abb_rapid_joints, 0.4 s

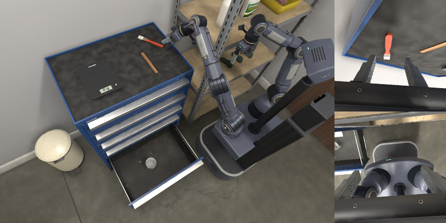R joints -50 25 12 59 -16 114 58, 307 40 996, 0 0 -100, 0 -100 0, 110. L joints 7 23 31 47 -62 82 36, 600 366 1038, 59 38 -72, -53 85 1, 52. Torso joints 219. Camera -128 889 1795, 38 -32 -87, -53 -84 8
T_ROB_R: MoveAbsJ [-50.2,25.3,12.0,58.8,-15.8,113.7,57.8], vmax, fine, tool0;
T_ROB_R: g_MoveTo 110.0;
T_ROB_L: MoveAbsJ [6.6,23.3,31.5,46.8,-62.4,81.9,35.7], vmax, fine, tool0;
T_ROB_L: g_MoveTo 51.9;
Set_torso [219.0];

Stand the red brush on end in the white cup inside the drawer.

T_ROB_L: MoveAbsJ [5.8,24.1,31.5,46.0,-62.4,82.1,35.7], vmax, fine, tool0;
